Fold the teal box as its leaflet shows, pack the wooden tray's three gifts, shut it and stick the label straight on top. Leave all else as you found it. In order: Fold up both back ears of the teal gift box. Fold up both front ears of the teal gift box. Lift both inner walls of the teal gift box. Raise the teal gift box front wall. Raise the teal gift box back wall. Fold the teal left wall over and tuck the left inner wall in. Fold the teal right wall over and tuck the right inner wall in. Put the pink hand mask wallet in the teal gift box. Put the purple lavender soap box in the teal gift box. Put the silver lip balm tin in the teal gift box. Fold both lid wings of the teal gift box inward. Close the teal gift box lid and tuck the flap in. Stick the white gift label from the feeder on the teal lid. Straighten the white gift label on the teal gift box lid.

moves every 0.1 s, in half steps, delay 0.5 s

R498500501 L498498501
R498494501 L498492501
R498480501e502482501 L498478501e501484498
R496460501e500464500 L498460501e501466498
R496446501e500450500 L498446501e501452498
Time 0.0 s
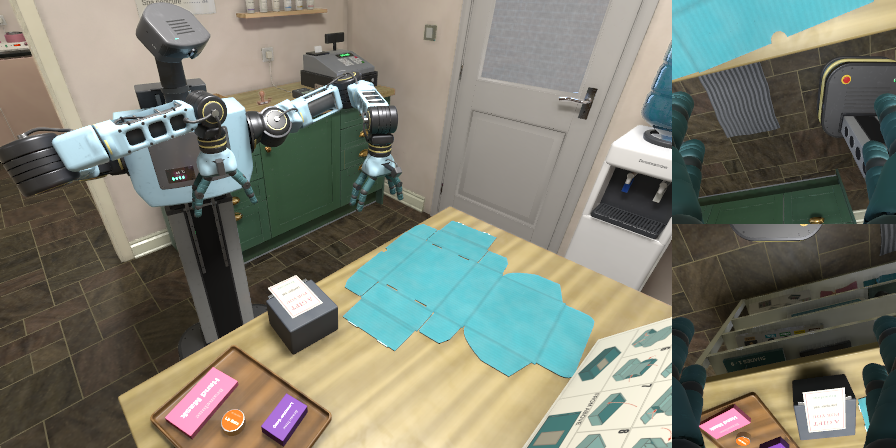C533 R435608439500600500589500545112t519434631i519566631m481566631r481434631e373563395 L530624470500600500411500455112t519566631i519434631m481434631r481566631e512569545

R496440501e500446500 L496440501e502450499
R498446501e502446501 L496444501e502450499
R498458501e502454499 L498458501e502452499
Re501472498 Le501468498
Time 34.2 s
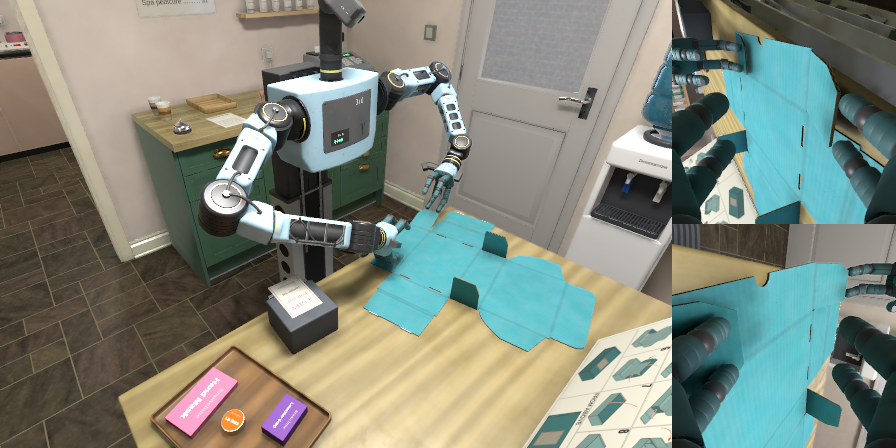C533 R543649455551553568532415543068t519458631i519543631m481543631r481459631e444593407 L579647503449552431531585542070t518543631i519457631m481457631r481543631e593574603

Rr500487499 L477444471
L471444463
Rt500488499 L463454452
Rr500487499 L457468445
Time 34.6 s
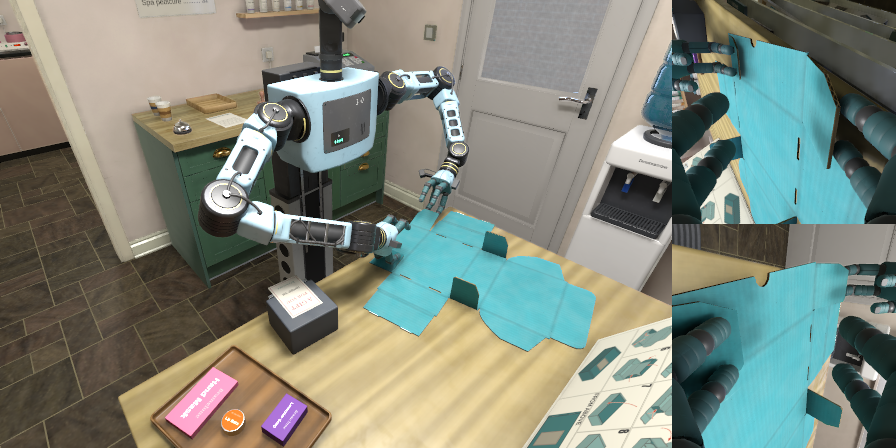C533 R543649455551553568532415543068t519458631i519543631m481543631r481459631e444593407 L575649499449552432531585542070t518543631i519457631m481457631r481543631e596578599

Rt500487499 L454486440
L453504437e534536443
L454524440t500499500r500499500e537534435
Rr500486499 L459542447e531538434
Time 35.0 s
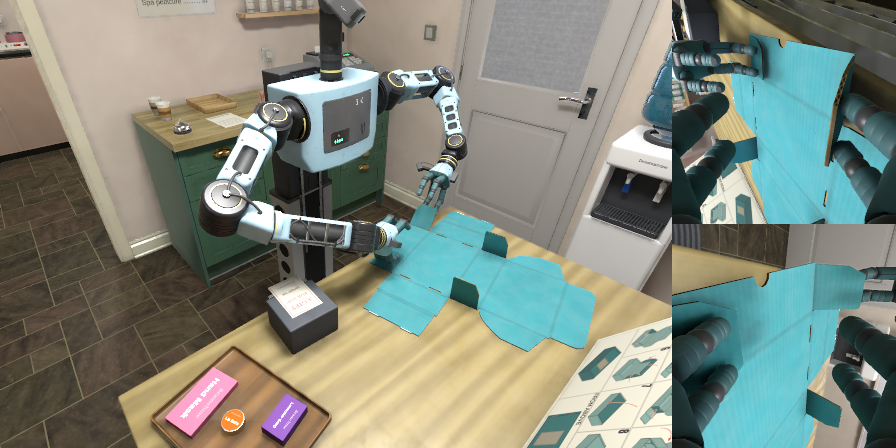C533 R543649455550553568532415543069t519458631i519543631m481543631r481458631e445593407 L571640493449553432532585542070t518544631i519457631m481457631r481544631e596577599

R498508501 L469558460
L478564473r500498500
L487548486r500499500
R498504501t500487499 L493522494
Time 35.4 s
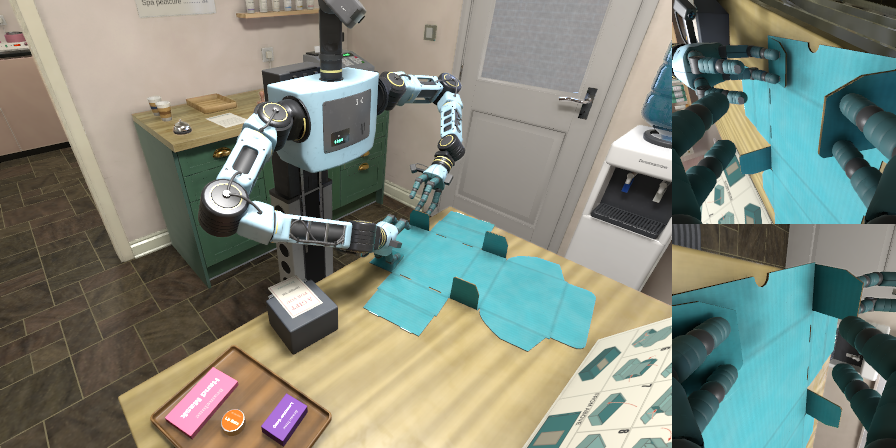C533 R543649455550553568532415543069t519458631i519543631m481543631r481458631e445593407 L564638483449552432531585542070t518544631i519457631m481457631r481544631e600582593

R499480504t500487498 L497480497
R499450502 L497446497t500502500r500502500
R492422492 L506416508t500502500r500502500
R481406478t500503501r500502500e465456499 L514404525
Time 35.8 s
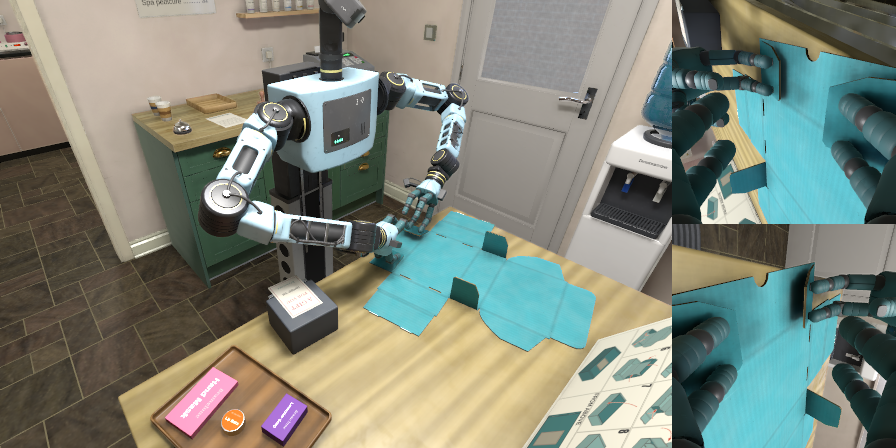C533 R543648455550553568532415543069t519457631i519543631m481543631r481457631e444593407 L558647476449552432531585542070t518543631i519457631m481457631r481542631e605589582

R467410462t500510501r500508500e455452504 L527410545
R459422447t500510501r500510501 L540424557
R462446421t500507501r500508501 L564448559
R469470396r500505500 L589472560
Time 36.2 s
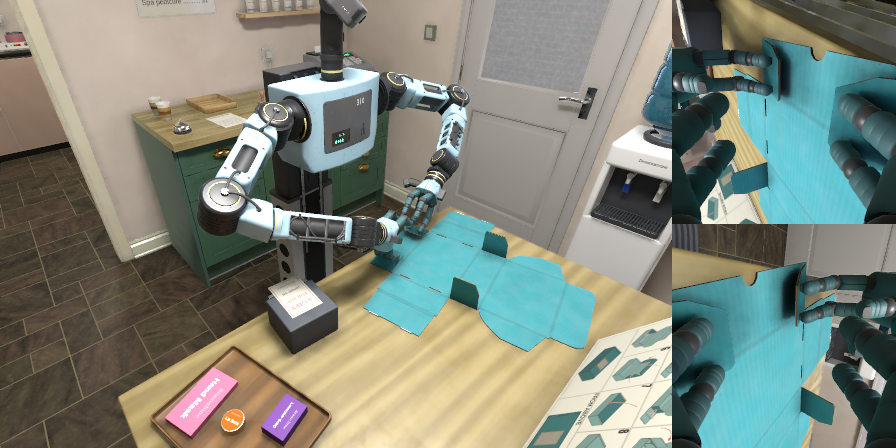C533 R543644455551553568532415542081t519446630i519543631m481543631r481447631e444592407 L558644475449552432531585542069t518542631i519457631m481457631r481542631e605589581

R475496379 L607494557
R480512372 L616512555
R481524372 L616522553
R483528373 L616528553
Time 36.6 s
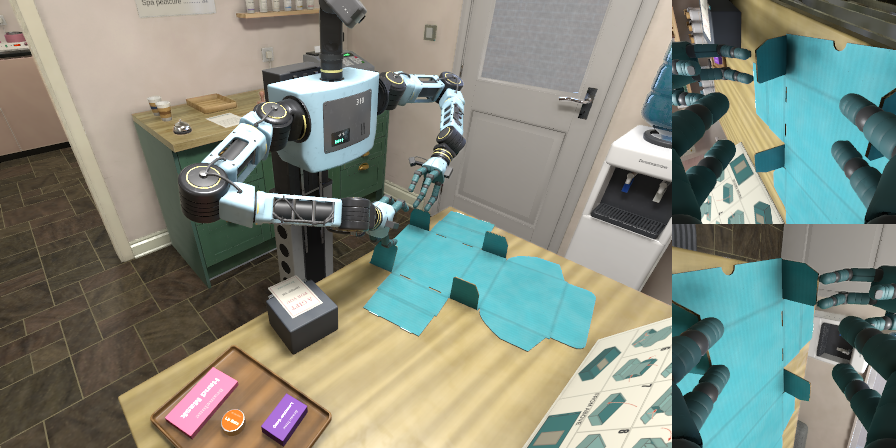C533 R538629448551553568532415542072t519455631i519543631m481543631r481453631e437584407 L564629482450553432532585542070t518543631i519457631m481457631r481543631e601580591

R483532375 L616530553
R482536377e545514486 L615534551
R487548384 L608548545
R493562398 L596564537
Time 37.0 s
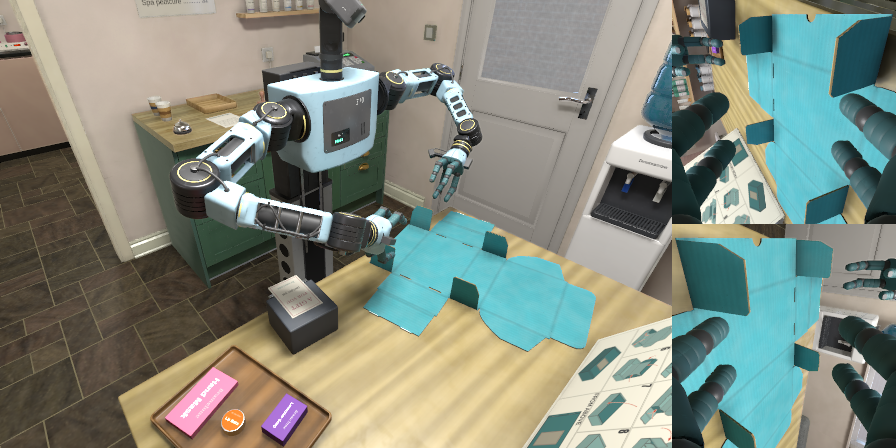C533 R534628428551553568532415542070t519457632i519543631m481543631r481457631e433582408 L582628492449553432531585542070t518543631i519457631m481457631r481543631e595574600

R499576427 L570578524
R503582459 L542582512
R503560482 L518560503
R499532496
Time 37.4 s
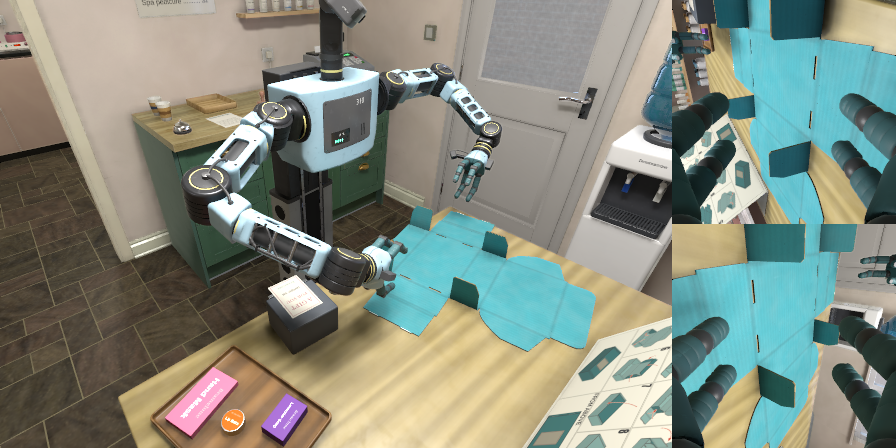C533 R531634406551552569531415542070t519457632i519543631m481543631r481457631e439585406 L602634501449552432531585542070t518543631i519457631m481457631r481543631e595574600

L499508502
hold
hold
R503510505 L497510495
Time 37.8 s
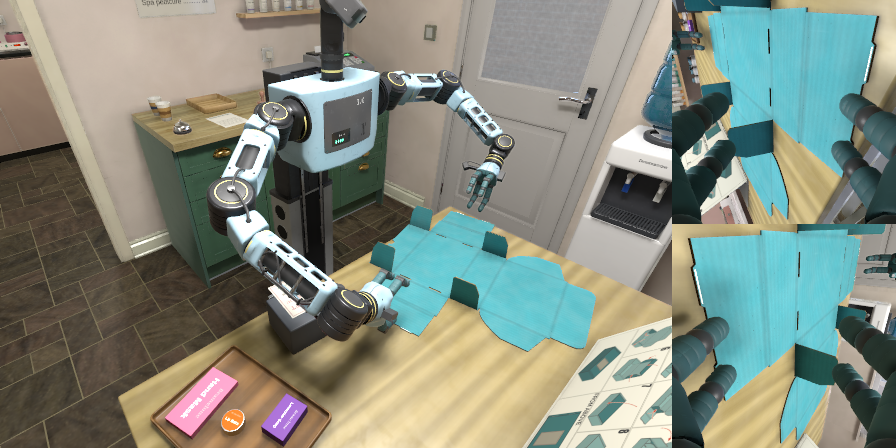C533 R532647394550552569531415542070t519457632i519543631m481543631r481457631e449591405 L613647504448552432531586542070t518543631i519457631m481457631r481543631e599579595

R506520510 L494520490
R508518515 L491520487
R510510517 L489510487
R511504520 L485502486
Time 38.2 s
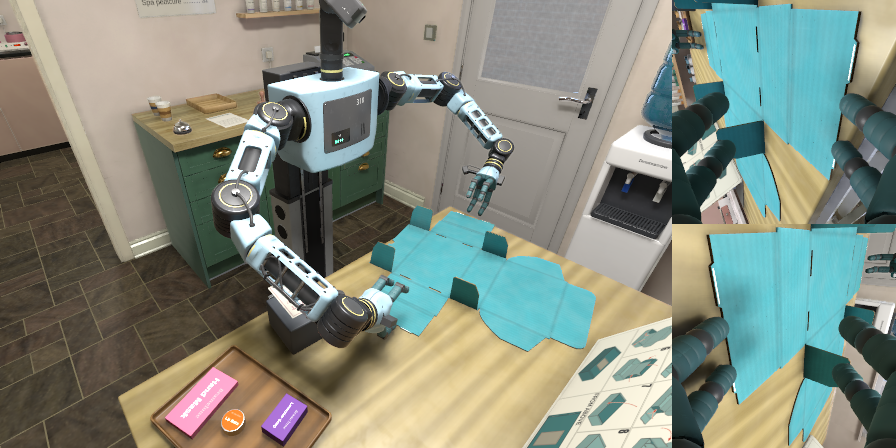C533 R532649394551553568532415542070t519457632i519543631m481543631r481457631e451592405 L614649504449552432531585542070t518543631i519457631m481457631r481543631e600581593

R510502517t500498499 L486500484
R509498513 L489498489
R507494510r500499501 L491494489
R506488510r500500501 L492488492t500500501r500500501
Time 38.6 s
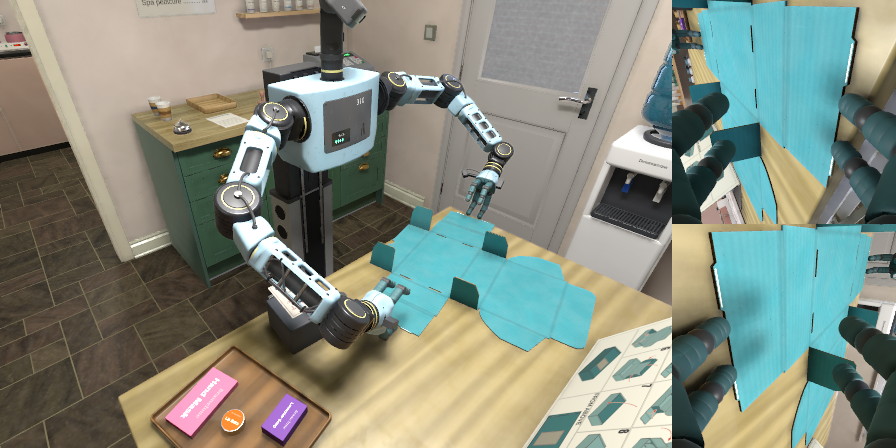C533 R533651395551553568532415542069t519458632i519543631m481543631r481458631e452594405 L613651502449552432531585542069t518542631i519457631m481457631r481542631e601582592

R504480509 L492480492
R504474509t500502501r500503501e495486496 L492474492
R505468512t500504501 L490468491t500495501r500496501
R506464514r500506501 L488464490r500494501
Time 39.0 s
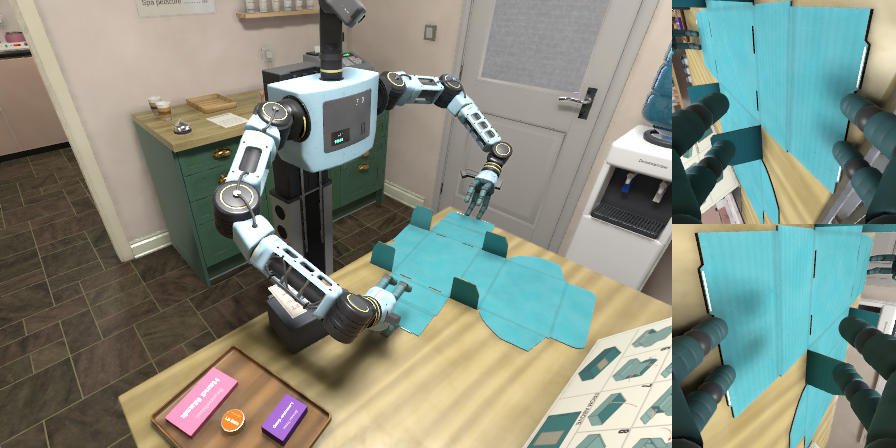C533 R534651397550554568532416543071t519456630i519543631m481543631r481456630e452593405 L612651501450554432532584543071t518544631i519457631m481457631r481544631e601582591

R509462519t500506501r500508501 L485462486t500493500r500493500
R516460525t500507501r500509500 L479458478t500492500r500492500
R522458533t500508501r500509500 L473456470t500491500r500492500
R528460543r500510500 L468458460r500492500
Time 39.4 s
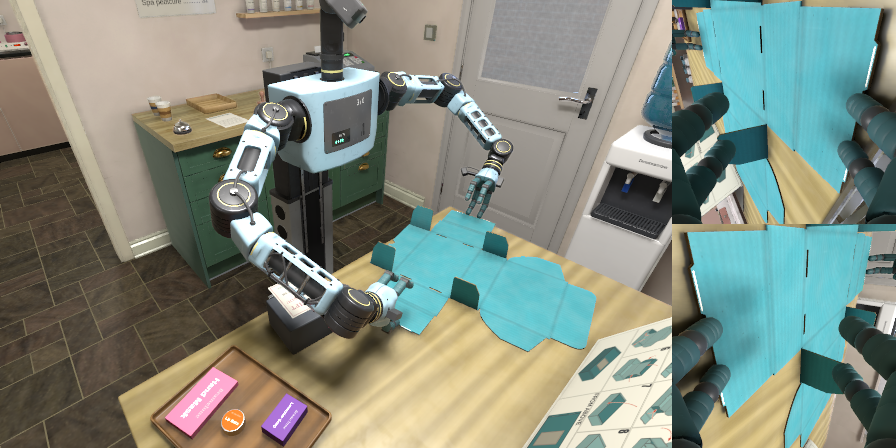C533 R535648397550554567533416543074t519453631i519543631m481543631r481452631e450592405 L612648500450554432532584543075t518548631i519457631m481457631r481548631e601581592

R532468548t500507500r500509500 L464466457t500492501
R527484539t500505500 L470482465r500496501
R513496522t500501500 L483494481t500499501
R490488491t500497501r500499501 L506486510t501503501r500503501
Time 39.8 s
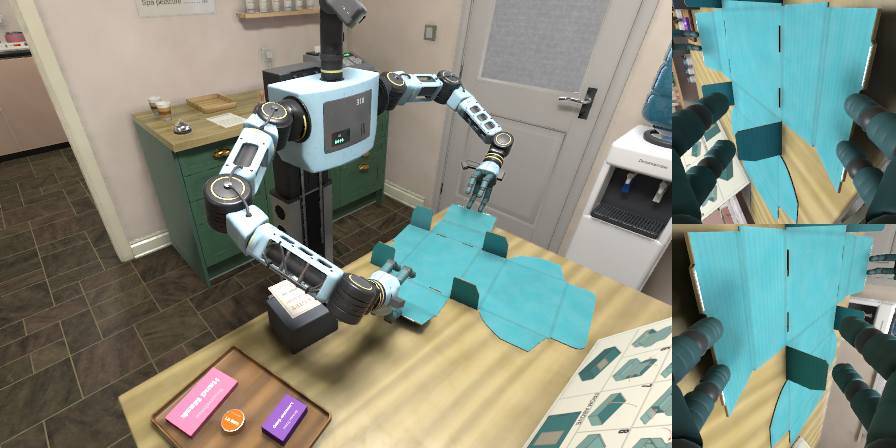C533 R536641399550555567533416544073t519454631i519543631m481543631r481453631e448589405 L610641499450555433533584544072t518546631i519457631m481457631r481546631e600580594

R473474472506502500500t500493501i500501500m500501500r500495501 L521472531499500502500t501506500r500506500
R470472488517508513500t500489500i500505500m500505500r500490501 L504468516510500493500t500518500i500488501m500488501r500518500
R475484524529514529500r500490500 L473472486523500484500t500521500i500483501m500483501r500522500
R485498554539518540500e494492500 L445480458532500476500t499517499i500485500m500485500e518494480
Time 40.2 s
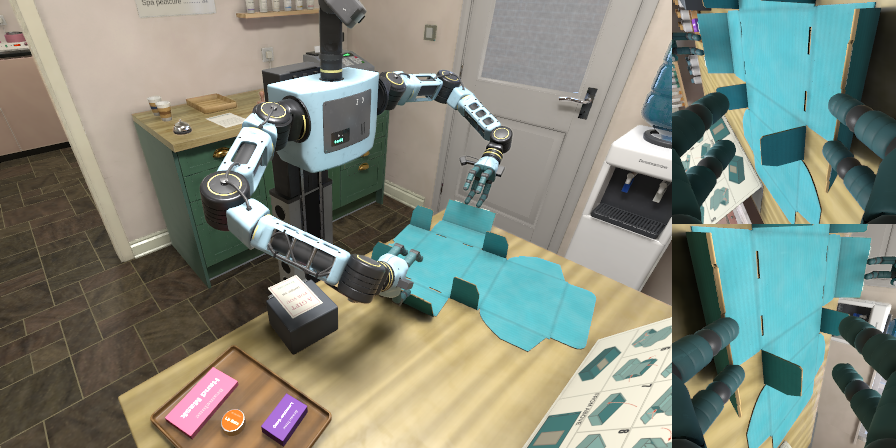C533 R540636405550554567533416543063t519464631i519543631m481543631r481464631e448587404 L606636493449554433532584543062t518535631i519457631m481457631r481536631e600579593

R489504563544518543500 L439484444535500472500e527496462
R491502564543520545500 L440486440535500470500
R490502566543520545500 L442490440537500471500
R490502568543520545500 L442494440537500473500
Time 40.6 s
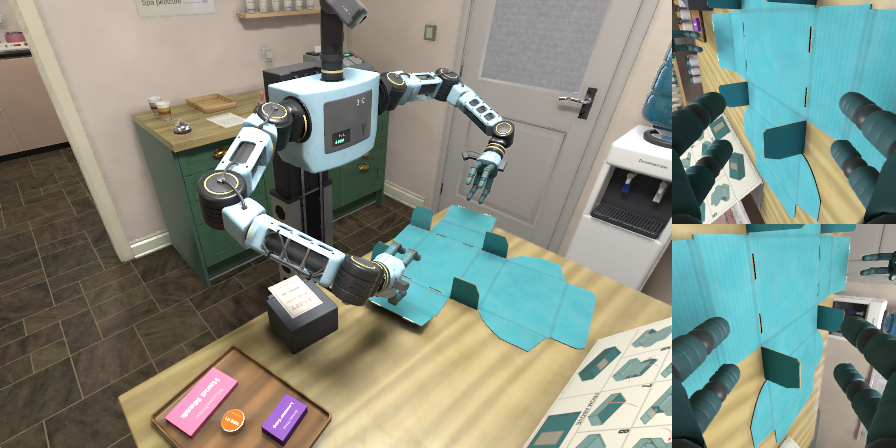C533 R537632403550552569537415537074t518455632i519545631m481545631r481458632e446587405 L607632495450557434534582546080t519548632i519451631m481451631r481546632e599577595

R490504568543520545500 L442498438537500473500
R490504568543520545500 L445502437535500470500
R490506566543520545500 L446506433535498470500
R490504566543520545500 L446508433535498470500
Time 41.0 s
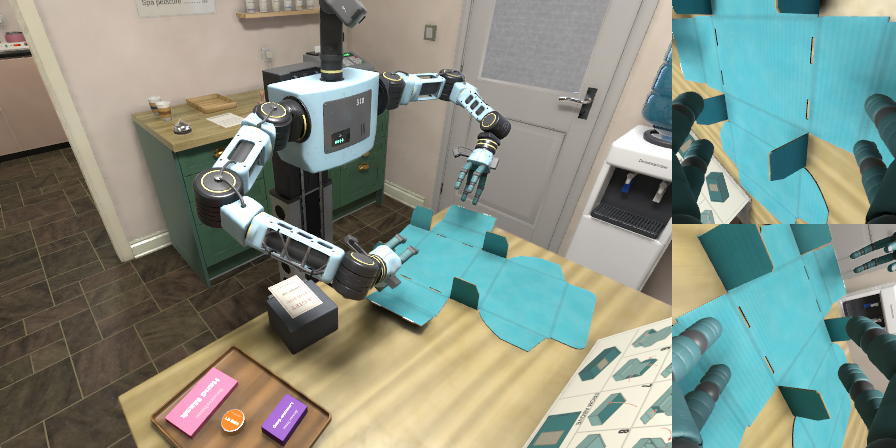C533 R535633413546546576561422511079t518452631i519548631m481548631r481453631e444586405 L597630486461576449546565561104t518560631i519440631m481440631r481560632e603577590

R490504568543520545500e491502504 L446512433535498472500e505482340
R490506568543520545500e493500502 L445518431535500472500
R491512570542520545500e490510506 L446532431535500472500
R501532573536518543500e498530508 L450560440529500479500
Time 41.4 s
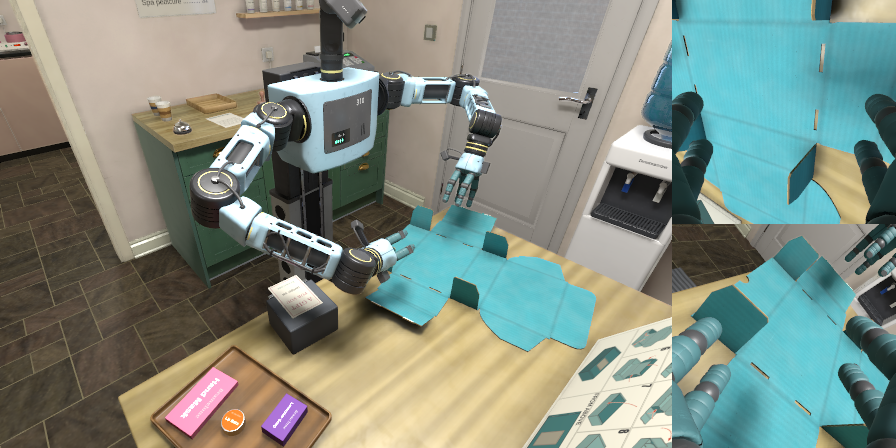C533 R533633425544538581580442484079t518452631i519548631m481548631r481453631e442586406 L588630476475591468555541573104t518560631i519440631m481440631r481560632e610577572

R509556573529516539500e505550512 L460588451519500484500
R522582562513512528500e524560511 L470610467508500492500
R530594550499506518500 L481616478
R524572532 L488584490
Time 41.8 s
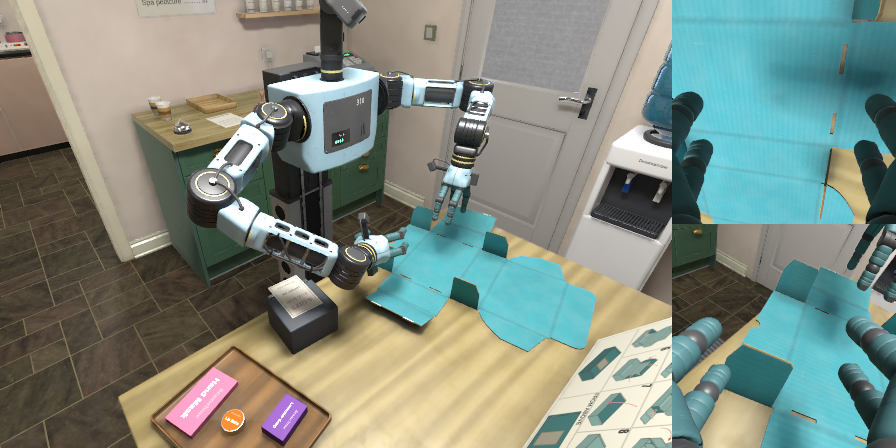C533 R532634437545528585589473462079t518452631i519548631m481548631r481453631e440587406 L580633464491599488559515579104t518560631i519440631m481440631r481560632e612575546

L494546498
hold
hold
R499498502498500501500
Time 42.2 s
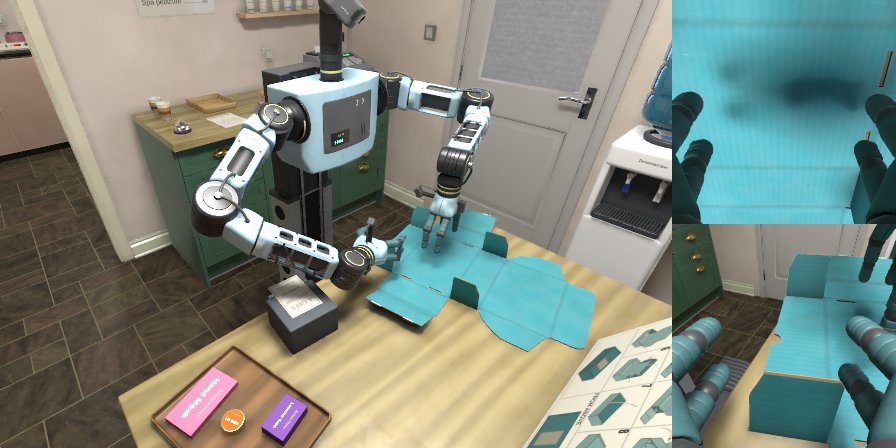C533 R534644448547525585588499452079t518452631i519548631m481548631r481453631e440593408 L573648455500600501560499580104t518560631i519440631m481440631r481560632e605578524

hold
hold
hold
hold
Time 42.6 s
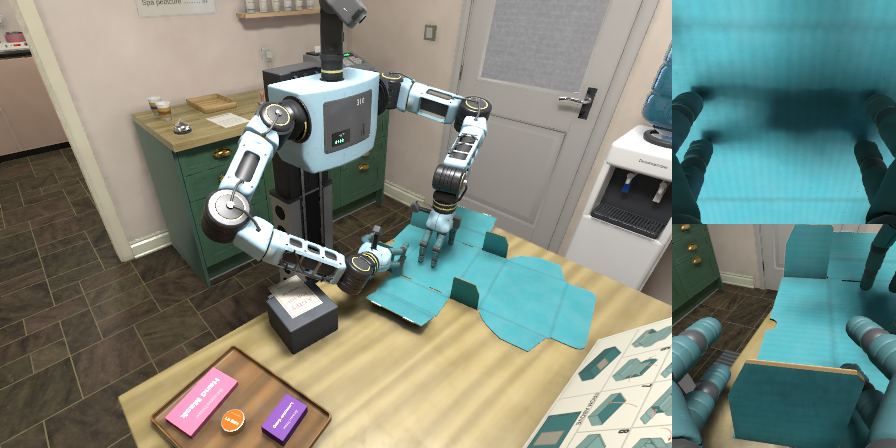C533 R536652451546528584588500452079t518452631i519548631m481548631r481453631e444598409 L572657454500600500560500580104t518560631i519440631m481440631r481560632e603583522

hold
R499498504 L499498504
hold
R499498504
hold
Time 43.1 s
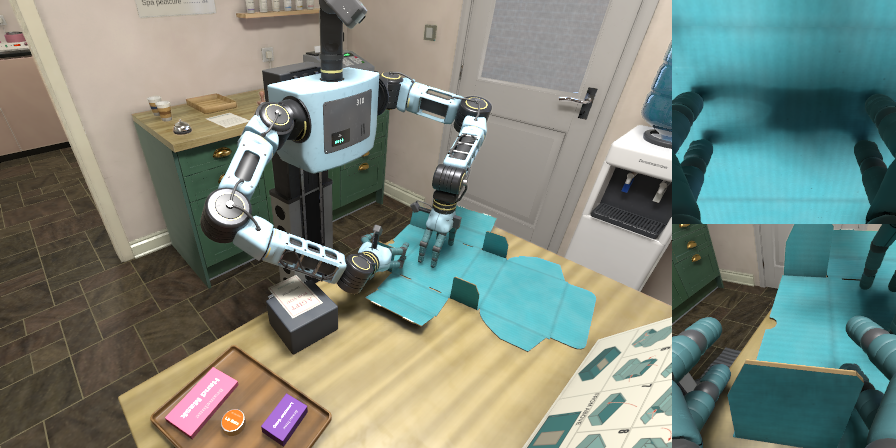C533 R536651450546529584588500452079t518452631i519548631m481548631r481453631e444598409 L572657454500600500560500580104t518560631i519440631m481440631r481560632e603583522

hold
L501516504
R501500502 L501530504
R516500502 L501530504
R531496500501500498500e520522503
R537478494504500493500e517528507 Lr500499500
R533460486510502486500e507528510
R531448479513502483500e507524510 Lt501499501r500499500
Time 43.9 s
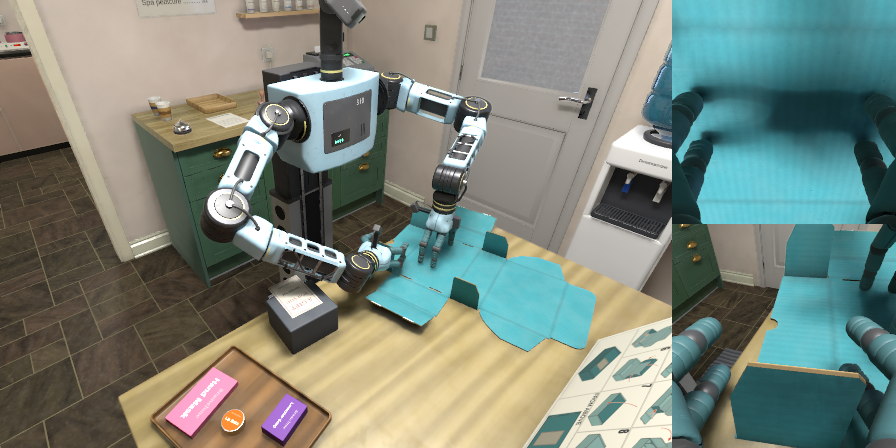C533 R536651451546529584588500452079t518452631i519548631m481548631r481453631e444598409 L572658455500600500560500580104t518560631i519440631m481440631r481560632e603583522

R532446476516500480500e513528512
R537448471519498478500e525536513
R540454468523498475500e536544518 Lr500499500
R545462465521498477500e545544519
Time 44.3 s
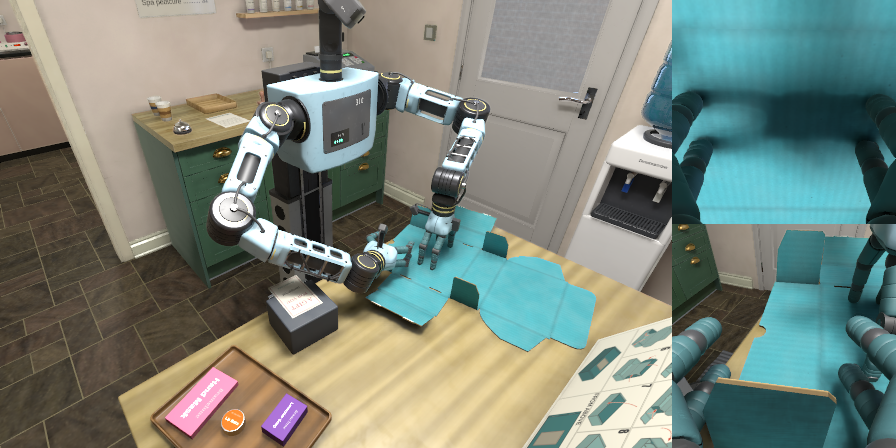C533 R541649450546527584588499452079t518452631i519548631m481548631r481452631e447601409 L572659455500600500560500580105t518561631i519440631m481440631r481561631e603585522

R547470465514498479500r500505501e550542520
R550480462505504483500r500506501e547534517
R551490460499510487500e539528517 Lt500498500
R548500461494516492500r500507501e529522516
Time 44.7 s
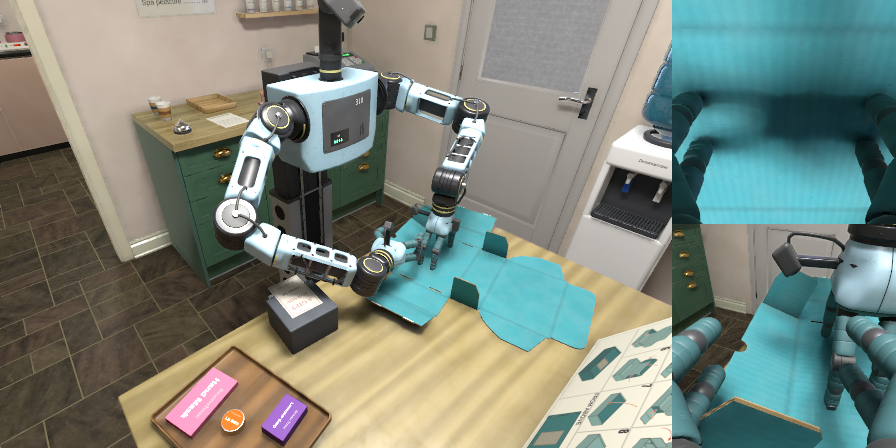C533 R546640446549513586587493452079t518452631i519548631m481548631r481449631e448605411 L572659455500600500560500580105t518561631i519440631m481440631r481561631e603585522

R545506465488518497500e521518514 Li500501501r500499501
R540512469484518500500e513510506
R534518474481516503500e508500500 Lm500501501
R526520482479512507500e504494495
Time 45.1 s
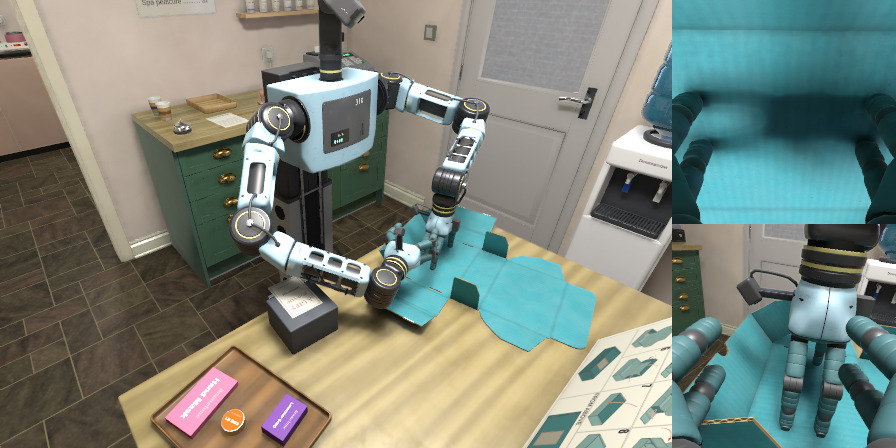C533 R554635439550500587586487451079t518452631i519548631m481548631r481449631e456612414 L572659454500600500560500580105t519561631i519440631m481440631r481560631e603585522

R515520492483508510500 L499508504t500492500i500507500m500507500r500493500
R507514498 L501470513t500487500i500512500m500512500r500488500
R502508501495502503500 L500426521r500487500
R499506502r500499500 L494390523i500506500m500505500r500494500e517442519
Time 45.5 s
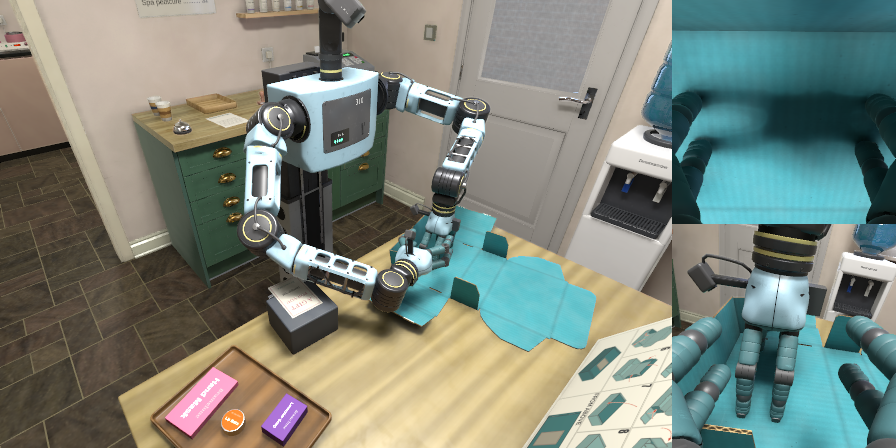C533 R561636433558505581580483443079t518452631i519548631m481548631r481453631e460615416 L572659455500600500560500580105t519560631i519439631m481440631r481560631e603585522

Rr500499499 L483384524t500497500i500505500m500505500r500495500e513442514
Rr500498499 L467416528t500494501i500507501m500507501r500492501
L453454535t500486500i500520500m500520500r500479500
L445480541t500501500i500501500m500501500r500499500
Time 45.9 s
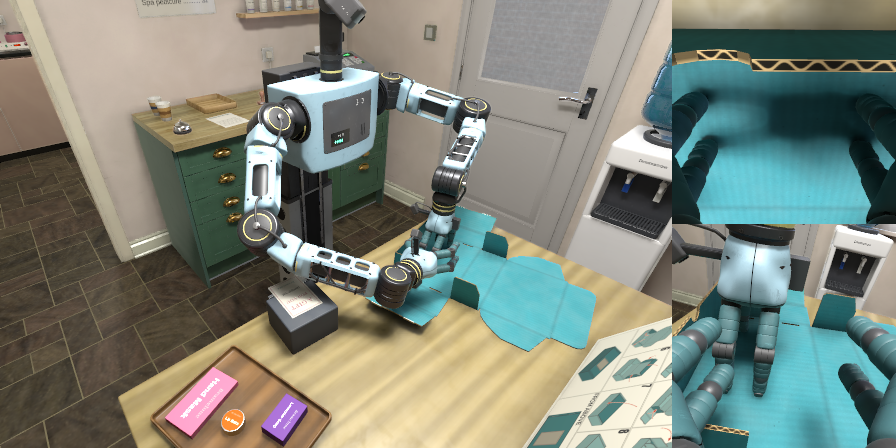C533 R564639431561515578579482441079t518452631i519548631m481548631r481455632e460614415 L572657455500600500560500580089t519551631i519446631m481446631r481553631e604584522

Rr500497500 L447490541r500505499
L462494531
Rr500497500
Rr500497500
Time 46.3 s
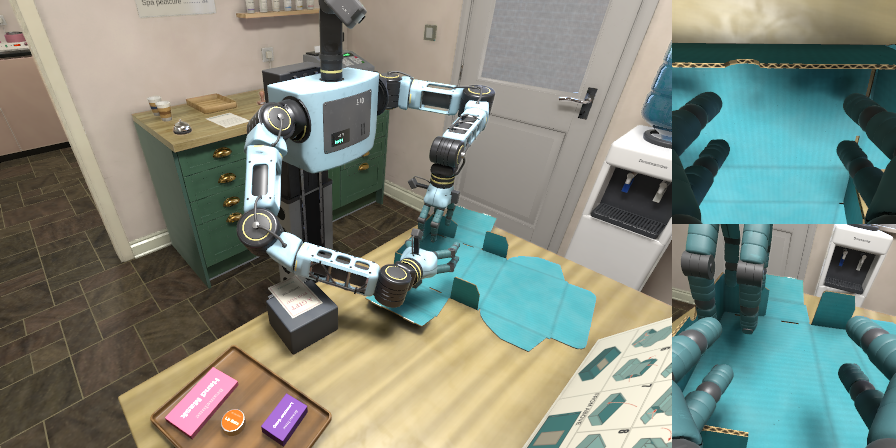C533 R564639431562516577579482441079t518452631i519548631m481548631r481455631e460614415 L569640460500600499560500580074t519544631i519454632m481454632r481545631e606576526

Rr500497500 Lr500501500
Rr500497500
hold
hold
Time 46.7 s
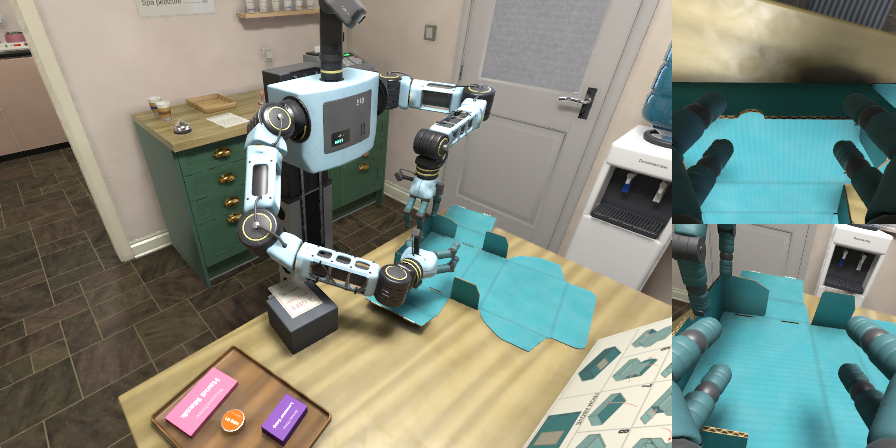C533 R564639431562516577579482441079t518452631i519548631m481548631r481453631e460614415 L561638466500600499560500580076t519546631i519454631m481455631r481545631e607575527

hold
L498500499
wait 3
L502516501
L502536501
L502560501
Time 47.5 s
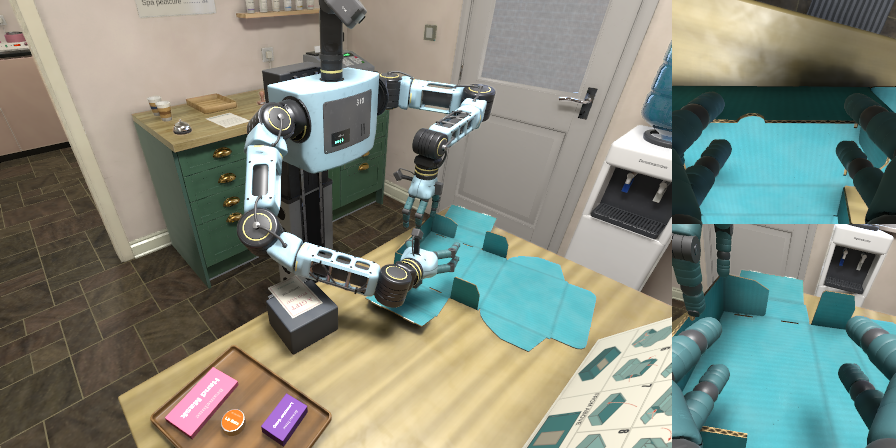C533 R564639431562516577579482441079t518452631i519548631m481548631r481452631e460614415 L560638466500600500560500580077t519547631i519454631m481454631r481546631e607575526

Rr500498499 L502576501
L505582497e493534494
L507580496e492530492
L507568496
R498504501501500496500 L505554497
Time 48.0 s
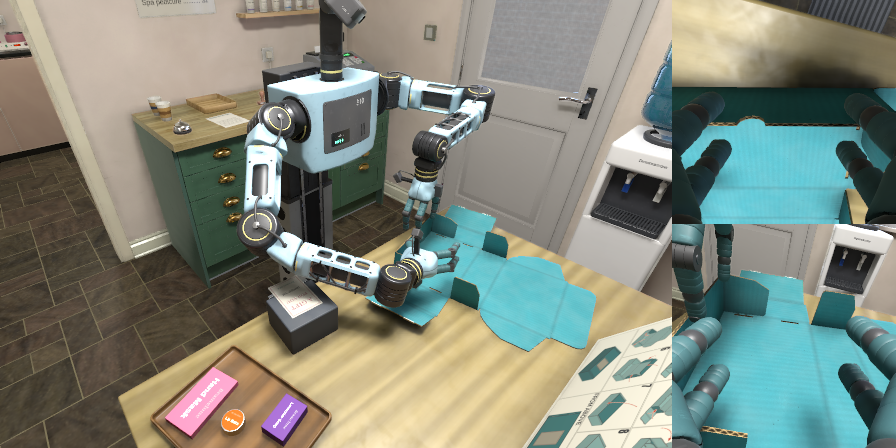C533 R564639431562516577579482441079t518452631i519548631m481548631r481452631e460614415 L561641466500600500560500580077t519547631i519454631m481454631r481546631e606576526

R500498494510498494500 L502532499
R503490482519496493500r500497500
R510482472527496493500 Lr500500501
R517480467528496495500
